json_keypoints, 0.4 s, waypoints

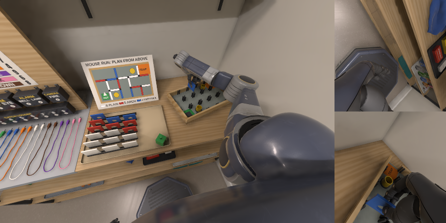R 596 -452 976, 2 -4 -100, 9 -100 4, 4, tips 15 36 124, 24 55 126, 6 55 126, -10 40 64, -21 39 58. L 98 250 686, 6 -99 -14, -40 -15 90, 96, tips 15 12 123, 21 -106 124, 4 -106 125, -13 -107 122, -28 -104 102. Base. Head -25 52. Camera 100 -32 1466, 55 -26 -79, -42 -91 0
{"right": {"points": [594.2, -447.5, 1095.8, 595.1, -440.0, 975.4, 597.2, -463.5, 976.3], "thumb": [15.0, 36.4, 124.5], "index": [23.8, 55.3, 125.8], "middle": [6.2, 54.7, 125.7], "ring": [-9.8, 40.3, 64.1], "little": [-21.2, 39.5, 57.8]}, "left": {"points": [90.5, 369.0, 702.8, 75.0, 241.5, 738.4, 121.5, 259.3, 633.7], "thumb": [15.0, 12.0, 123.1], "index": [21.1, -105.7, 124.2], "middle": [4.0, -106.2, 125.3], "ring": [-12.6, -106.9, 121.5], "little": [-28.2, -104.4, 102.2]}, "base": [0.0, 0.0, 0.000], "head": [-0.435, 0.913]}

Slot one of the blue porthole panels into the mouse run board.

{"right": {"points": [585.0, -447.6, 1093.7, 593.2, -441.9, 973.7, 594.6, -461.8, 974.5], "thumb": [15.1, 38.7, 123.7], "index": [23.6, 54.5, 125.5], "middle": [6.0, 53.0, 125.0], "ring": [-9.9, 40.4, 64.0], "little": [-21.0, 39.5, 57.7]}, "left": {"points": [90.8, 369.0, 702.6, 75.3, 241.6, 738.4, 121.8, 259.2, 633.6]}, "base": [0.0, 0.1, 0.000]}
